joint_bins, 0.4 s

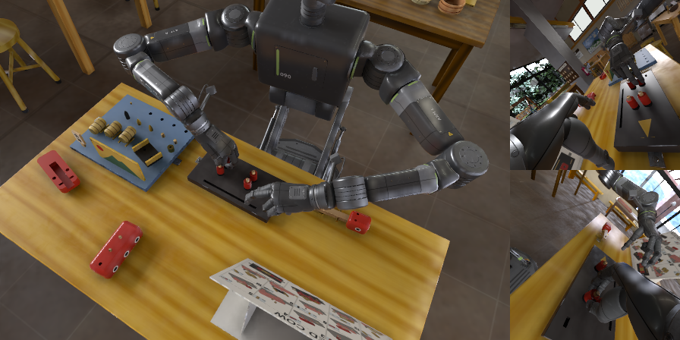R joints 81 56 -71 123 96 -61 -21, 394 -111 35, 1 4 -100, 12 99 4, 13, tips 15 33 124, 24 63 125, 6 61 125, -10 43 56, -22 41 51. L joints 82 53 -74 107 112 -38 -34, 501 73 80, 12 -41 -90, -27 86 -43, 96, tips 15 12 123, 23 -106 124, 6 -106 125, -10 -40 66, -21 -39 60. Torso joints 186. Base. Camera 916 205 900, -51 -21 -83, -40 91 1

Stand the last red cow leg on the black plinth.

129 128 129 129 128 128 129 52 128 120 130 129 133 129 128 134 129 128 128 128 128 128 128 128 128 128 129 128 128 128 255 128 128 128 128 128 128 128 128 128 128 128 128 128 128 128 128 128 128 128
